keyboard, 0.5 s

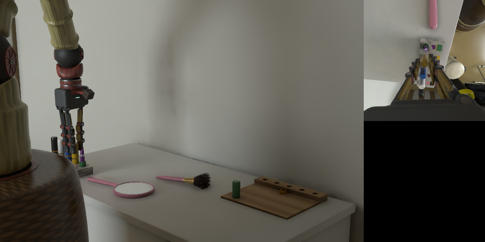R -331 391 1505, 1 100 1, -61 1 -80, 26. Base. Camera 477, 0 21 98, 100 1 0

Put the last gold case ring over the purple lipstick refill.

> r25
